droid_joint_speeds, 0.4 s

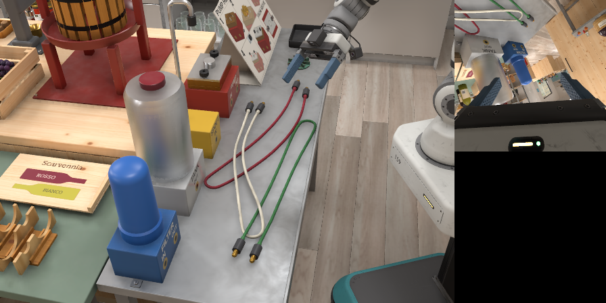R joints 51 -1 140 71 65 70, 406 -123 1165, 70 50 -51, -37 87 33, 110. Torso joints 560. Base. Camera 775 873 1846, -13 -75 -65, -97 22 -6

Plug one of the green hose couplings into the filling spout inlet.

[0.00, 0.03, 0.02, 0.02, -0.01, -0.05, 0.00, -0.089, 0.004, 0.000, 0.000]
